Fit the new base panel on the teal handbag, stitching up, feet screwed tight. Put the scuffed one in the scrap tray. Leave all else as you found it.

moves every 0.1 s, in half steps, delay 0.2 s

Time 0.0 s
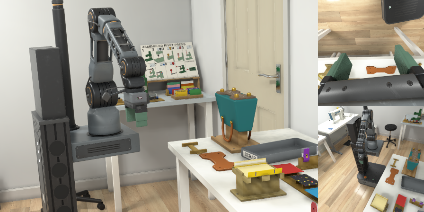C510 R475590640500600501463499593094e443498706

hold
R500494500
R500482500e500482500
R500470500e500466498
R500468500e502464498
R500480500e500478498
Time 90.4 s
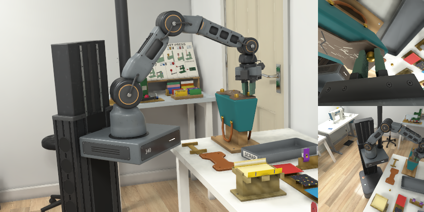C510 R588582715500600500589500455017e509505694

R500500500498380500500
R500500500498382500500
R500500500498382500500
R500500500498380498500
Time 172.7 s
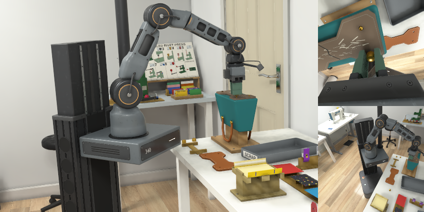C510 R574581711500600500511500401017e498498691

R500496500500502500500
R500476498500510500500
R497456494500522500500
R494446477500554500500
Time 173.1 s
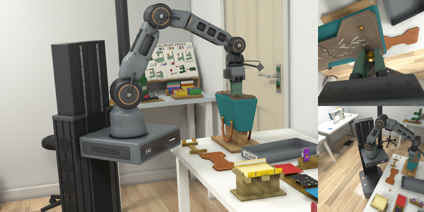C510 R574580712500600500509500400017e498498691

R489450455502584500500
R485474429502600500500
R478502408500606500500
R475530398500608500500
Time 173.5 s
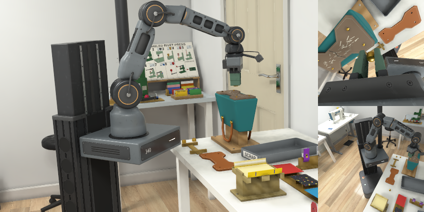C510 R573570705501600500463501407017e493495688

R477546398500606500500
R478556402500606500500
R478562404500608500500
R478568406500608500500
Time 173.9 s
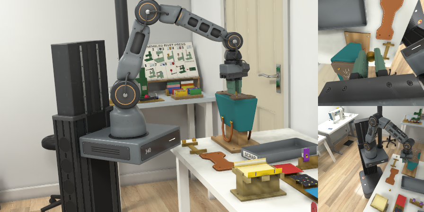C510 R567578680500600501404500472017e489493681

R480572410500606500500
R481576412500606500500
R481578414498608500500
R481580417498608500500
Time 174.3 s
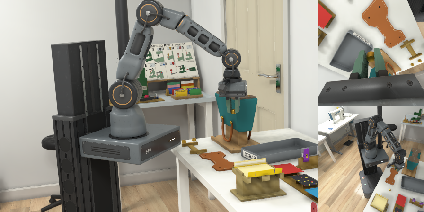C510 R563592663500600501409500541017e492494677

R482584419500606498500
R482588423500606498500
R484590427500608500500
R487594437500604500500
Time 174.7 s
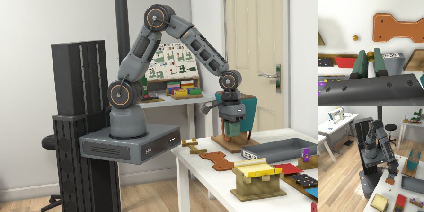C510 R559609645500600500468500595017e500499668

R490596447500594498500
R494586466500566498500
R498568484500536500500
R500548496498514500500
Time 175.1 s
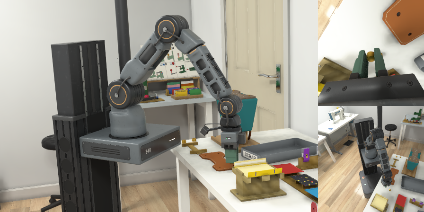C510 R556630632500600501539499592017e510509657

R500530500
R500512500
R500504500
hold
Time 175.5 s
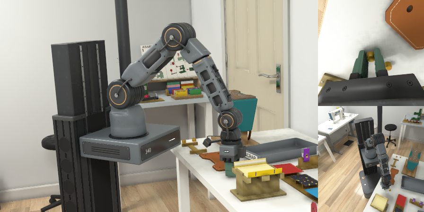C510 R556639631500600500548500587017e516517653

hold
R500502500500500500540
R500502500500500500540
R500502500500500500540
R500500500500500500540
R502498500500500500540
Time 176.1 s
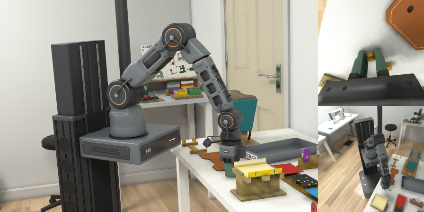C510 R555639631500600500549500587029e516517653

R500500500500500500535
R500500500
hold
hold
